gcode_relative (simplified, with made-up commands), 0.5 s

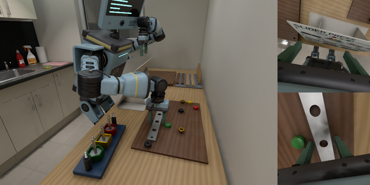R 471 -351 24, 0 0 -100, -100 0 0, 56. L 289 76 312, 0 0 -100, 0 -100 0, 110. Base. Camera 583 -1018 478, -28 88 -39, 96 29 -3

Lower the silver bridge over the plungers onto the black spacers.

T1 G91 G1 X0.0 Y0.0 Z3.1 A0.4 B-0.2 C0.0 S29.6
